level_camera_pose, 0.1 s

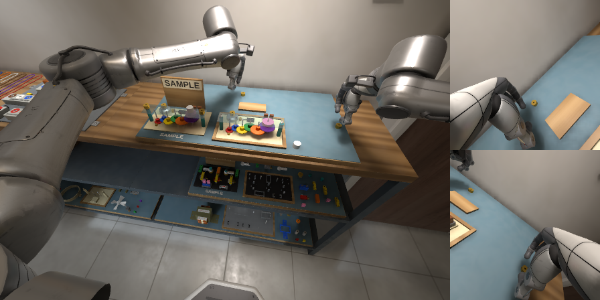R 353 350 466, 0 100 1, 16 -1 99, 18, tips 15 24 122, 18 71 123, 7 47 80, -11 43 71. L 41 342 644, 0 100 -1, -36 0 -93, 17, tips 16 -26 122, 18 -71 123, 6 -47 80, -11 -43 71. Base. Camera 1297, 0 74 68, 100 0 0
R588587366500600501516499599018t500500500i500500500m500500500r500500500 L510585411500600499464500407017t500500500i500500500m500500500r500500500 B500500500

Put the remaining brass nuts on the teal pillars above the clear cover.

R593588367500600500516500599010t501508499i501495499m500500497r500501497 L511587415500600500462500407013t501498500i500498500m500500501r500500501
